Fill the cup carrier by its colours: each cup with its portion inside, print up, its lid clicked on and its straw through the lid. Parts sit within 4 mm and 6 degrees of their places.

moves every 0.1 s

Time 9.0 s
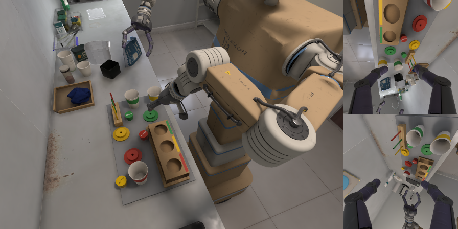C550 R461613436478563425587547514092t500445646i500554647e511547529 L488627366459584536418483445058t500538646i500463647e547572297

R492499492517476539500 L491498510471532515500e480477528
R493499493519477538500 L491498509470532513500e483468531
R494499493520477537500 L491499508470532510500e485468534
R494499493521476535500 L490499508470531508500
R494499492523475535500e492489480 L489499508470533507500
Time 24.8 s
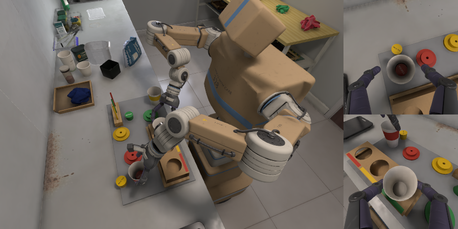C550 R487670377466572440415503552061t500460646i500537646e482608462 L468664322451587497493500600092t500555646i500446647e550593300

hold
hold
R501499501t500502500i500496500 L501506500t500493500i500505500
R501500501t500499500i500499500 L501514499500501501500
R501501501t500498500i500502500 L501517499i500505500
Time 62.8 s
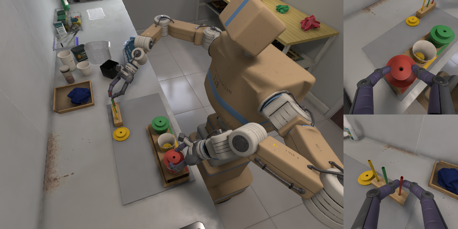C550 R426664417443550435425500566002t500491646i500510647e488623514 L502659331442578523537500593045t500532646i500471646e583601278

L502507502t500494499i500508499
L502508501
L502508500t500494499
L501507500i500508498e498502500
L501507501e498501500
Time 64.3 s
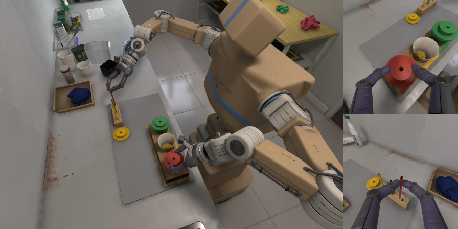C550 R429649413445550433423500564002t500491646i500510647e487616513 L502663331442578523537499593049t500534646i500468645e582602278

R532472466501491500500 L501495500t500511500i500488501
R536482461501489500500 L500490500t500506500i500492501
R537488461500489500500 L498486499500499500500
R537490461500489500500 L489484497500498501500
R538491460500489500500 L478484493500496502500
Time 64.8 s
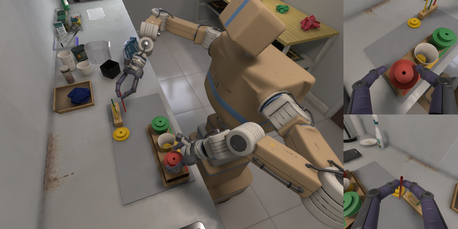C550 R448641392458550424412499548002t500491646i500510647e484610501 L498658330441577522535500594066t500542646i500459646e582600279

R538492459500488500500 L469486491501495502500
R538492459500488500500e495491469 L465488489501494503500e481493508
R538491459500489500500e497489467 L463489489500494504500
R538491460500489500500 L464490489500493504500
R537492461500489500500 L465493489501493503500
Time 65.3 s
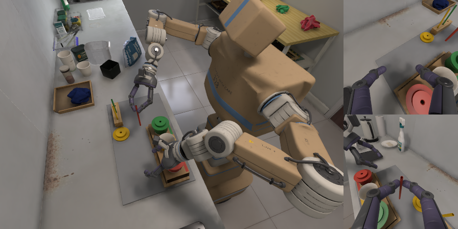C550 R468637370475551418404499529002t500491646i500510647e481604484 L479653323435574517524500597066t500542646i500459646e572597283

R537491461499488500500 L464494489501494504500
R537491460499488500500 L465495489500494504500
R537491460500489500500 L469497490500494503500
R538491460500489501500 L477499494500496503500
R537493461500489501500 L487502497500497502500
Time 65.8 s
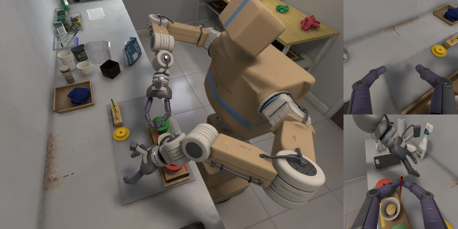C550 R487634347492551414400498508002t500491646i500510647e484601464 L463652318431571512516499599066t500542646i500459646e562597288

R537495461499489500500 L495501499
R535499464499490500500 L499500500
R526505473499492500500
R516510484500495500500
R507507494
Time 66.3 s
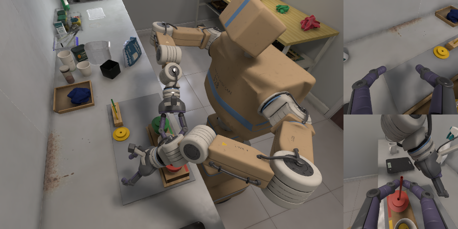C550 R501636332504551414400499494002t500491646i500510647e489602448 L462652318430571511515499599066t500542646i500459646e561598288

R503502500
R501498502499500500500 L501498502
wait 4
R501499502
hold
L501498503
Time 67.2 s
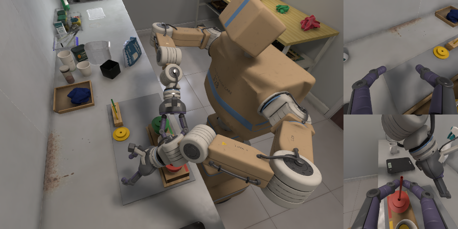C550 R501636332504551414400499494002t500491646i500510647e489603447 L462652318430571511515499599066t500542646i500459646e561598288

hold
hold
hold
R501501502
R502504503
R501507503
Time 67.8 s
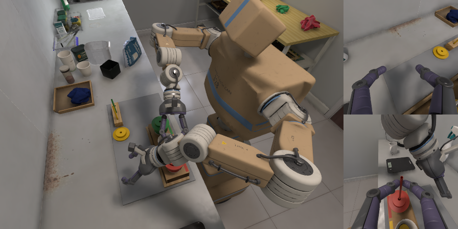C550 R501637332504551414400499494002t500491646i500510647e489604448 L462652318430571511515499599066t500542646i500459646e561598288

R501509502
R501515502
R501521502
R500526503
R500526502
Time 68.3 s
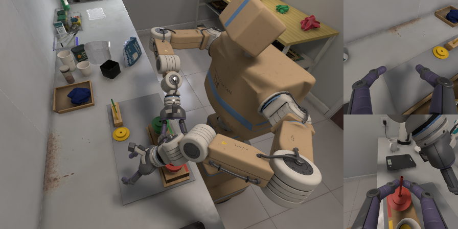C550 R501646333504550414400499494002t500492646i500510647e487609448 L462652318430571511515499599066t500542646i500459646e561598288

R501525502499500500500e497514501
R501521502e499506499
R501513502
hold
hold
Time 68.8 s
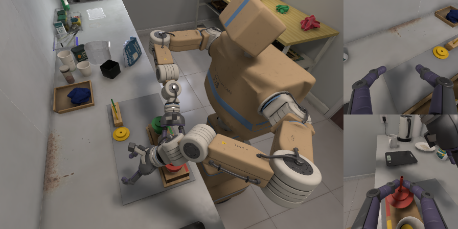C550 R501655333504549413400499494002t500492646i500510647e486612448 L462652318430571511515499599066t500542646i500459646e561598288

hold
Rt500503499i500495499
Rt500501500i500498500
Rt500499500i500501500
Rt500497500i500503500
Rt500495499i500505499
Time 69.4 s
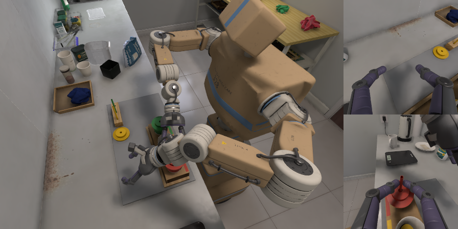C550 R501655333504550413400499494006t500489646i500512647e486612448 L462652318430571511515499599066t500542646i500459646e561598288

Rt500485499i500514499
Rt500487500i500511500
Rt500491500i500508500
hold
hold
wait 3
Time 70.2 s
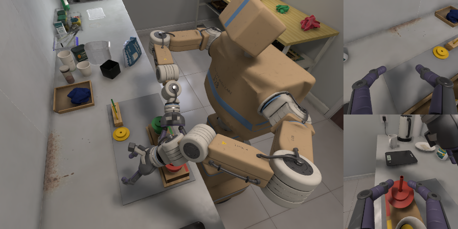C550 R501655333504550413400499494030t500476646i500523647e486612448 L462652318430571511515499599066t500542646i500459646e561598288

R500498503
R500497505
R500492512
R498488521 L501498502
R490486533501503500500 L500494505499501500500
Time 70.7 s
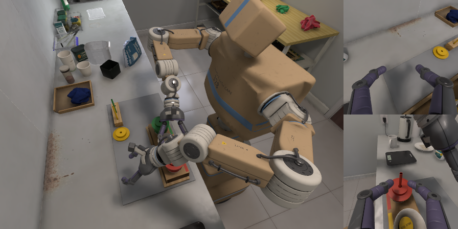C550 R500652339504550413400499495030t500476646i500523647e485611452 L462652318430571511515499599066t500542646i500459646e561598288

R480487543502507499500 L498492511499502500500
R472490547504509499500 L494495521500503500500
R467494545504511498500 L491503530500504500500
R464497543504513498500 L489509535500506500500
R461499542505514498500 L488513539500506500500
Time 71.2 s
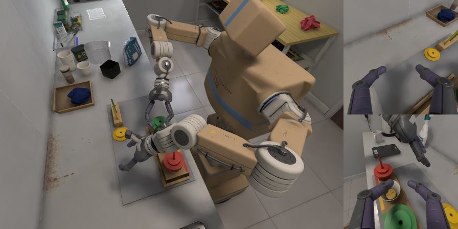C550 R483649362488555417401501514030t500476646i500523647e481605473 L457654332432571516522500597066t500542646i500459646e554597293

R462500540505513498500 L488515538500506501500
R462500541505514498500 L488516538500506501500e477507519
R462500541505514499500 L489516537500506500500
R461500541505514499500 L489516537500506500500
R462499539505513498500 L489516536500506501500
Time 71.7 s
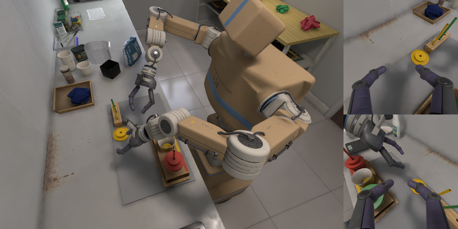C550 R462650384471562427408502539030t500476646i500523647e482603489 L451663352434571523533500594066t500542646i500459646e543601303

R462500539505513498500 L489517536500506501500
R462500539505514499500 L489517536500506501500
R463500539505514499500e505495514 L489517535500506500500
R461502539505514499500e504497511 L490518533500505500500
R463506535504513499500e502500507 L490518529500504501500
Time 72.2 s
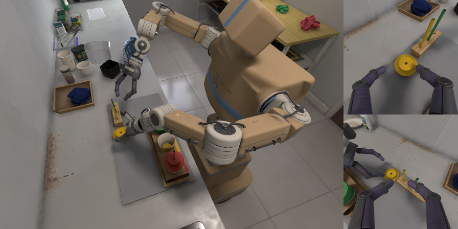C550 R443651403458568440418501558030t500476646i500523647e485601498 L445672369436571529542500591066t500542646i500459646e533608316

R472511525503510499500 L493515520500503501500
R483511513502506499500 L496510512500502500500
R492507505502503500500 L499505505
hold
R502499499
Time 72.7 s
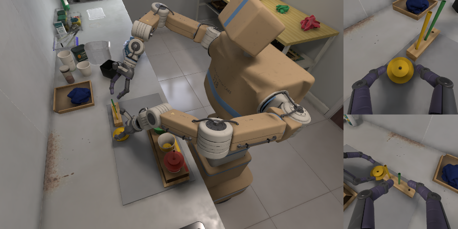C550 R433655411453571447425500566030t500476646i500523647e485603499 L442677375437571531544500590066t500542646i500459646e530612322

hold
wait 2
R502498499 L502498498
R502498498 L503498497
hold
hold
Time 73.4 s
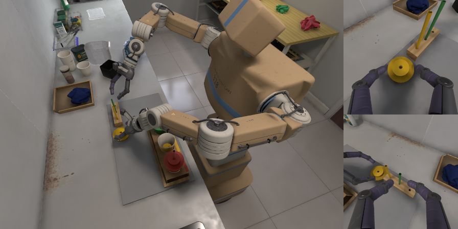C550 R433656411453571447425500566030t500476646i500523647e485603499 L442677375437571531544500590066t500542646i500459646e530612321

hold
R498506494t500504500i500495500 L498506501t500495500i500505500
R494513489 L496513502501500501500
R491517487t500504500i500495500 L494517503t500495500i500505500
R492515489t500504500i500495500 L495515503t500495500i500505500
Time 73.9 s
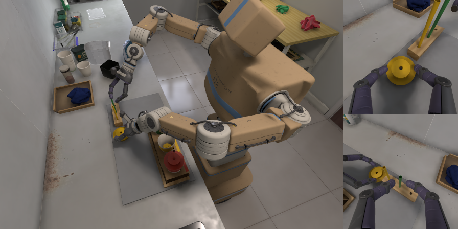C550 R431660407453571447425500566022t500480646i500519647e483605495 L440682375436571531544500590058t500537646i500463646e529615323

R497509493t500504500i500495500 L498508502t500495500i500505500
R501502497t500504500i500495500 Lt500495500i500505500
Rt500504500i500495500 Lt500495500i500505500
Rt500504500i500495500 Lt500495500i500505500
Rt500504500i500495500 Lt500501500i500501500
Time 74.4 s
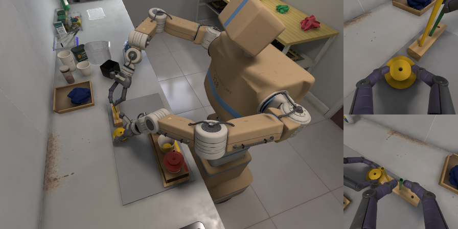C550 R430663405453571447425500566010t500486646i500512647e482607493 L439684376436570531544500590046t500531646i500468647e528617324

Rt500504500i500495500 Lt500498499i500505499
R501498500t500504500i500495500
Rt500501500i500497499 Lt500496499
Rt500502498i500495497
Rt500502498
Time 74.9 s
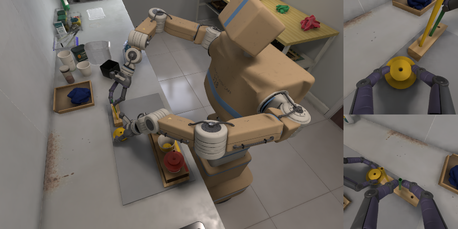C550 R429663405453571447425500566004t500488646i500508646e482607493 L439685376436570531544500590046t500531645i500469646e528617324

Rt500505499i500494498 Lt500497500
Rt500505499i500495499
hold
hold
L502489499t500496499i500506499
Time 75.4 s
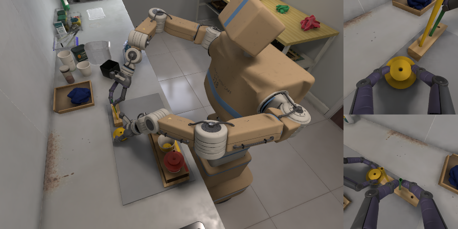C550 R429663405453571447425500566003t500489646i500508647e482607493 L439684376436570531544500590046t500531646i500469646e528617324

L503478499t500495499i500508499
L509464497t500494499
L517456493
L528456488
L537462485i500508498
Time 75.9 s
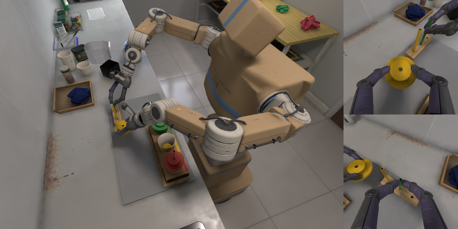C550 R429663405453571447425500566003t500489646i500508647e482607493 L448665373436570531544500590045t500531646i500469647e533605317

L545471482
L548479481
L551481480
L550484480500501499500
L551486480
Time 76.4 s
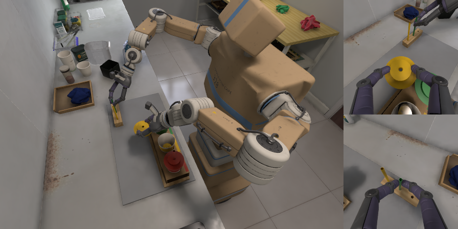C550 R429663405453571447425500566003t500489646i500508647e482607493 L473655362436570532545500589044t500531646i500470646e549596299

L551489480e536492474
L549497481e535496476
L545506483
L531514489
L517518494
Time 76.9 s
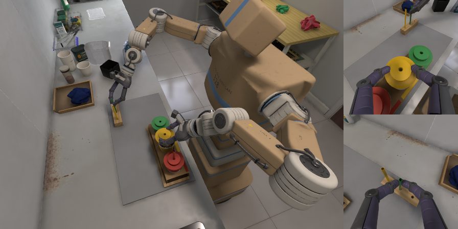C550 R430663405453571447425500566003t500489646i500508647e482607493 L493657354436570532545500589044t500531646i500470646e566596287

L506512498
hold
hold
hold
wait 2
L500499502
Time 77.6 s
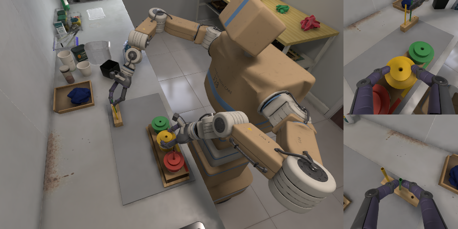C550 R429663405453571447425500566003t500489646i500508647e482607493 L494659354437570532545500589044t500531646i500470646e566598286

hold
hold
hold
L502503501
L502507501
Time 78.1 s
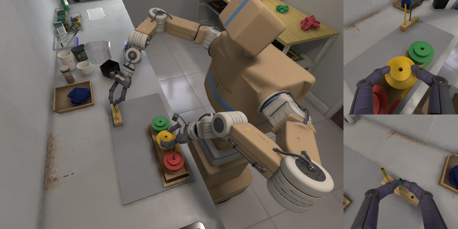C550 R430663405453571447425500566003t500489646i500508647e482607493 L494661354436570532545500589044t500531646i500470646e565598286

L501509501
L501508500
L501506500
L502507501
L501509501
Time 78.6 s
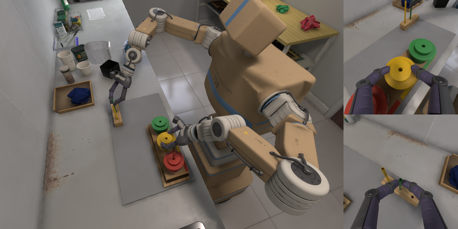C550 R430663405453571447425500566003t500489646i500508647e482607493 L494663354436570532545500589044t500530646i500469646e564601285

L501511500
hold
L501510501
L501510501
hold
Lt500496500i500507500
R501491500 L501506500t500499500i500502500
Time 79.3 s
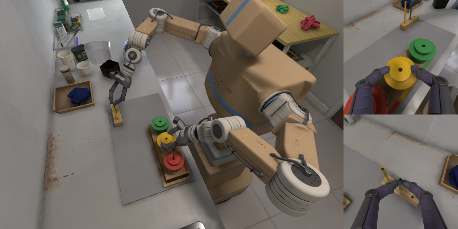C550 R430663405453571447425500566003t500489646i500508647e482607493 L494664354435569533545500589044t500530645i500469645e565602285

R501482500 L501502500t500501500i500499500
R504470499 L501500501t500503500i500497500
R510463497 L501498501t500503500i500496500
R523464490499498500500 L502497501
R535472484499497500500 L502494501t500502500
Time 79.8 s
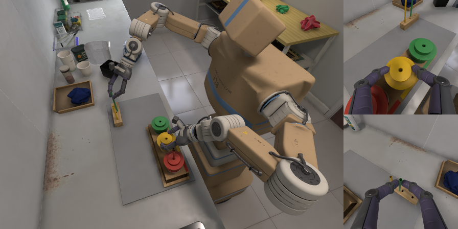C550 R434649403454570446424500565003t500489646i500508647e484599492 L494664354437570532545500589050t500533645i500466645e564601285

R541480481500497500500 L502486500t500502501i500499501
R543484480500496500500 L502477497500499500500t500502501i500499501
R543485480500496500500 L503467486500496500500e519481499
R543487480500496499500 L506461473500494500500t500501500
R543488480500496499500 L509466461500492500500t500501500
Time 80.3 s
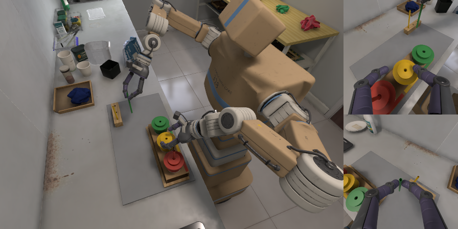C550 R455641392457570443420500560003t500489646i500508647e487591486 L495651348435570529541500591054t500535646i500465646e573594284

R544487479500496500500 L510473453500490500500
R543488480500496500500 L510481449499488500500
R543489480499496500500e511482478 L510485448499488500500
R542491481499497499500e511484477 L510487448499488500500
R538493483500497499500 L510488449500488500500
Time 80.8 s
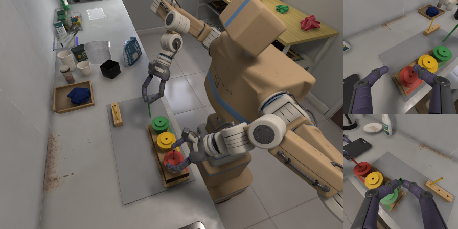C550 R478635381461570440416501555003t500489646i500508647e492582475 L500641321430570516522500598055t500536646i500465646e591598278

R529499488500497500500 L510488449500488499500
R520503492 L511487447499488499500
R510503497 L510487448499488500500
L510488448499487500500
L510491448499487500500e511504500
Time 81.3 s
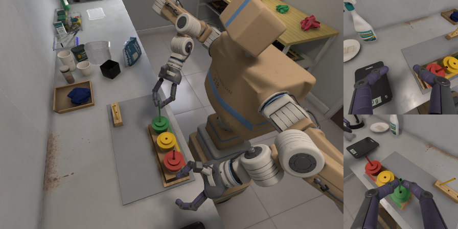C550 R487636376462570439415500553003t500489646i500508647e494580468 L504636295429570503503499600055t500536646i500465646e602604276

L510496451499488500500
L508503463499491500500
L505509478499494500500
L502507491
hold
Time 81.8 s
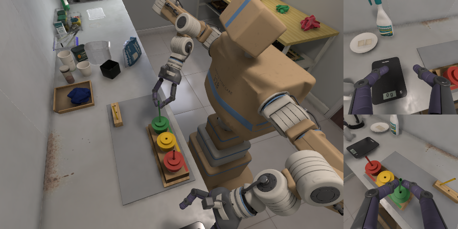C550 R487636376463570439415501553003t500489646i500508647e494580469 L508637275429570492487499599055t500536646i500465646e606608275

hold
hold
hold
hold
R500499503 L500498503
R500499504
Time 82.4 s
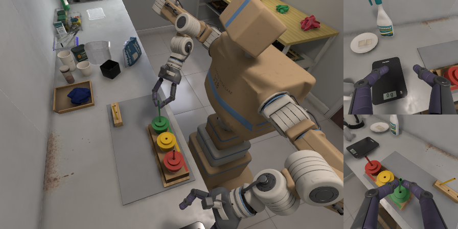C550 R487636377463570439415501553003t500489646i500508647e494581469 L508637275429570491487500599055t500536646i500465646e606608275

hold
hold
hold
R501501502
R501503504i500494498
R500506504
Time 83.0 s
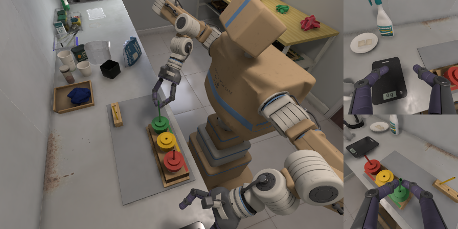C550 R487637378463570439415501553002t500489646i500508647e493581469 L508637275429570491487500599055t500536646i500465646e606608275

R501510502
R501516500
R502521500501499500500
R501524501
R501526501501500500500
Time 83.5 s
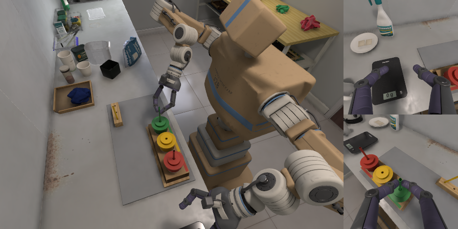C550 R487647377463570439415500552002t500489646i500508647e491585467 L508637275429570491487500599055t500536646i500465646e606608275

R501524501
R501520501501500501500
R501512501
hold
hold
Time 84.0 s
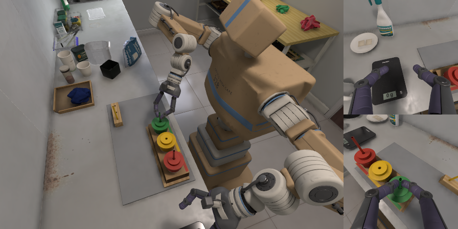C550 R487654377462570440415499552002t500489646i500508647e489590464 L508637275429570491487500599055t500536646i500465646e606608275

R501500502
Rt500503499i500496498
Rt500501500i500499500
Rt500499500i500501500
Rt500497500i500503500
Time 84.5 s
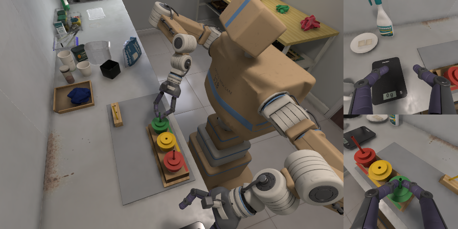C550 R487654377462570440415499552004t500488646i500509647e489590464 L508637275429570491487500599055t500536646i500465646e606608275

Rt500495500i500505500
Rt500486499i500516499
R501498501t500490500i500513500
hold
hold
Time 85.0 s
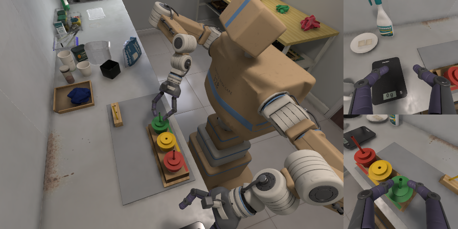C550 R487654377462570440415499552030t500476646i500523647e489590464 L508637275429570491487500599055t500536646i500465646e606608275

Ri500501500
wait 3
R501498502
R502496503
R505491508
R505486514
R494482522500502500500
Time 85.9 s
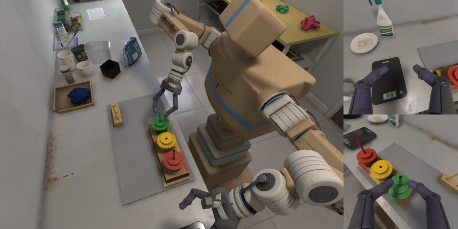C550 R488651380462570440415499552030t500476646i500523647e489587467 L508637275429570491487500599055t500536646i500465646e606608275

R480481528499503500500e499494534
R465487527499504500500
R455496523499504500500
R450502518499505501500
R449503516499505501500
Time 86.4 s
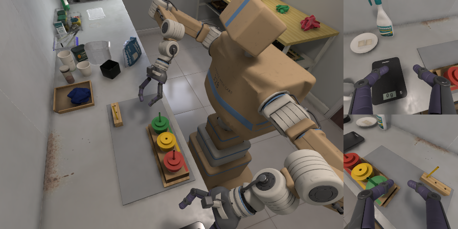C550 R472647391459569441418500557030t500476646i500523647e486591485 L508637275429570491487500599055t500536646i500465646e606608275

R451504515498505501500
R450506515498505501500
R451509514499505501500
R455512511499504501500
R467514506499503501500
